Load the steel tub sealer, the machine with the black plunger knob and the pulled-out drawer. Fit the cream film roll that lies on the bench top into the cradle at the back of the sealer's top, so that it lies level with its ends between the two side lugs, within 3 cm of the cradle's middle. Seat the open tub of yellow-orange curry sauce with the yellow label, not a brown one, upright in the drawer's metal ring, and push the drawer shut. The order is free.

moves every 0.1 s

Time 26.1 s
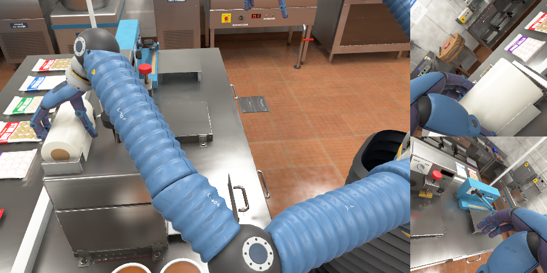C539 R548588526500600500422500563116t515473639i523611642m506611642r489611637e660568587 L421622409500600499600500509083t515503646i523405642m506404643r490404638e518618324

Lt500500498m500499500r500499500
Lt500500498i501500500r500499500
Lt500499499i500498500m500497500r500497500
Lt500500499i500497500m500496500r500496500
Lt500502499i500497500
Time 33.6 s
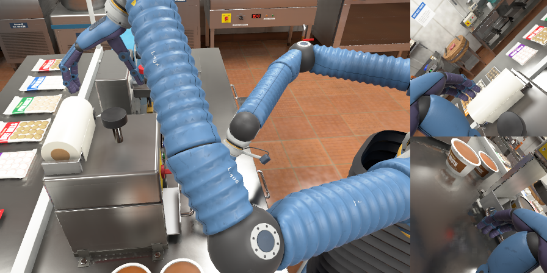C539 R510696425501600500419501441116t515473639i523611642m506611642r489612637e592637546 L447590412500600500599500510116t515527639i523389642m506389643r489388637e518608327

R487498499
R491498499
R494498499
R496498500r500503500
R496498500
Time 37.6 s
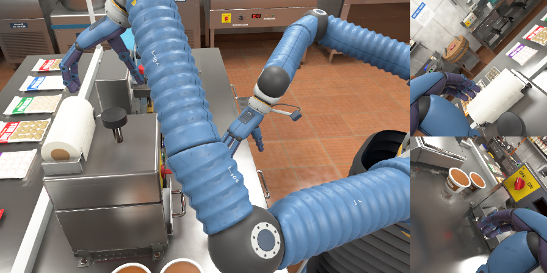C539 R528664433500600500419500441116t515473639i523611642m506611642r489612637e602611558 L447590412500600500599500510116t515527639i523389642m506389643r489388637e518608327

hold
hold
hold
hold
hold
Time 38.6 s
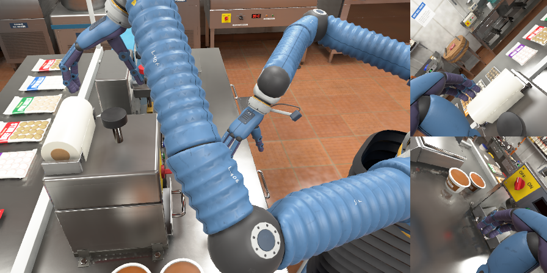C539 R528664433500600500419500441116t515473639i523611642m506611642r489612637e602611558 L447590412500600500599500510116t515527639i523389642m506389643r489388637e518608327

hold
hold
hold
hold
hold
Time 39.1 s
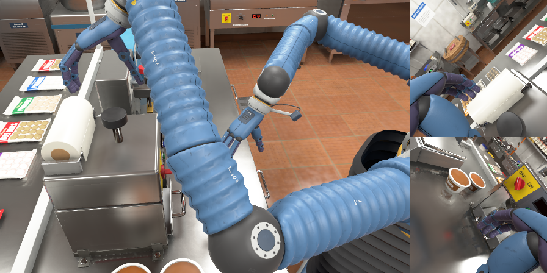C539 R528664433500600500419500441116t515473639i523611642m506611642r489612637e602611558 L447590412500600500599500510116t515527639i523389642m506389643r489388637e518608327

done
